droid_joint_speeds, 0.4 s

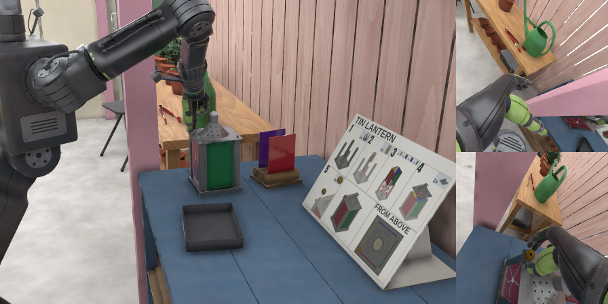R joints 126 31 -142 109 96 -18 24, 486 -93 990, 1 0 -100, 67 74 0, 31, tips 15 24 124, 24 70 125, 6 70 126, -10 40 66, -21 39 60. L joints -14 51 59 137 93 -90 86, 328 325 1132, 31 -83 -46, -79 -49 37, 96, tips 15 12 123, 21 -106 124, 4 -106 125, -13 -107 122, -28 -104 102. Torso joints 441. Base. Camera -404 -1237 1427, 63 69 -34, 74 -67 0

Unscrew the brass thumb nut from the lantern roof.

[-0.20, 0.12, 0.42, 0.23, -1.28, -0.85, 1.91, 0.68, 0.000, 0.000, 0.000, 0.000, 0.000, 0.000, 0.000, 0.000, 0.000, 0.000, 0.000, 0.000, 0.000, 0.000, 0.000, 0.01, 0.01, 0.00, 0.00, 0.01, 0.00, 0.01, 0.00, 0.000, 0.000, 0.000, 0.000, 0.000, 0.000, 0.000, 0.000, 0.000, 0.000, 0.000, 0.000, 0.000, 0.000, 0.000, -0.003, 0.000, 0.000, 0.000]
